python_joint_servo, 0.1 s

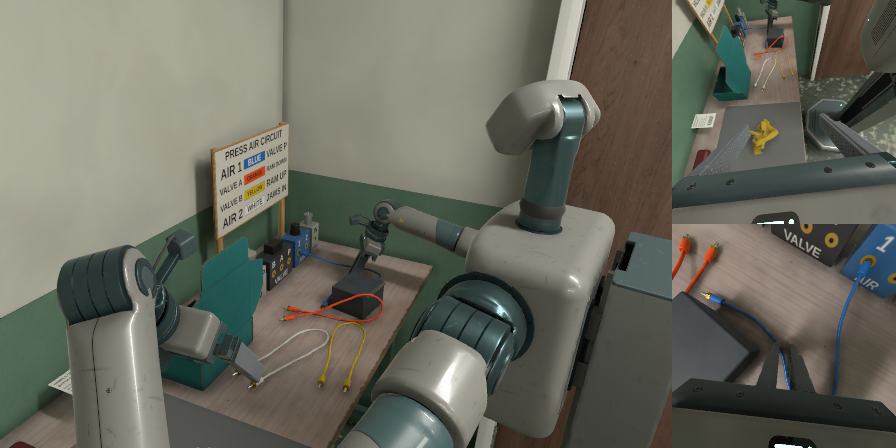R joints 31 51 -20 81 -116 80 -28, 662 -505 818, 32 21 -92, 54 -84 0, 16. L joints 8 73 35 125 126 -101 153, 366 386 1186, 16 -62 -77, -97 -26 0, 128. Torso joints 730. Base. Camera -88 813 1649, 48 -78 -39, -84 -54 5
right.servo_j([0.542, 0.884, -0.352, 1.413, -2.018, 1.388, -0.481])
right.gripper.move(0.016)
left.servo_j([0.147, 1.270, 0.611, 2.178, 2.202, -1.768, 2.663])
left.gripper.move(0.128)
torso.move(0.730)
base.move(0.000, 0.000, 0.000)

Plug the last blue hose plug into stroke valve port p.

right.servo_j([0.607, 0.845, -0.386, 1.327, -1.956, 1.400, -0.688])
left.servo_j([0.147, 1.271, 0.609, 2.178, 2.201, -1.767, 2.662])
